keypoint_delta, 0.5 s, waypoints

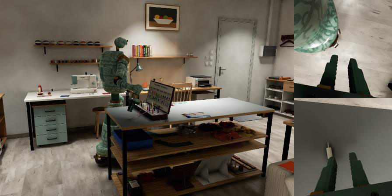R -152 531 2040, -34 90 -28, -67 -3 74, 23. L -381 850 3030, -18 98 -7, -38 0 92, 20. Base. Camera 1404, 0 20 98, 100 -1 0

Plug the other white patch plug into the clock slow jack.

R562503510466471470469473472 L500500500 B500500500
